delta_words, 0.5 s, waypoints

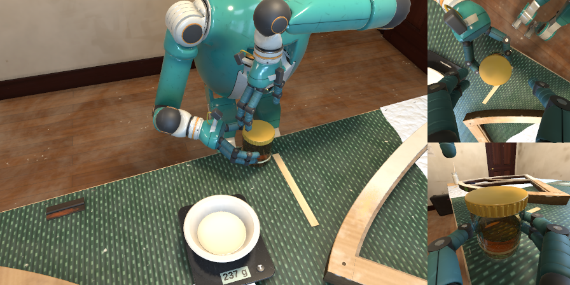R 102 642 630, 96 18 -22, -22 0 -98, 71, tips 0 -45 145, 12 43 147, -12 43 147. L 109 532 638, 0 100 1, 69 -1 72, 104, tips 0 61 145, 12 -60 147, -12 -60 147. Camera 713, -1 71 71, 100 1 0

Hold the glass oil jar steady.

R right 5 away 2 ccw 1 close 15t500535491i500470494m500470494 L right 1 down 5 near 1 close 1t500498500i500501500m500501500
